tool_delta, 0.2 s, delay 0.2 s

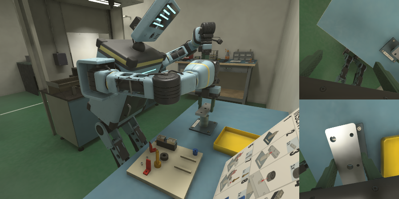R 278 328 730, 0 100 1, 81 1 -59, 50. L 348 139 1002, 0 100 1, -17 1 -99, 110. Base. Camera 434, -1 34 94, 100 4 0

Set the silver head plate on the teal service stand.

R500500507500500500490 L500500500 B500500500
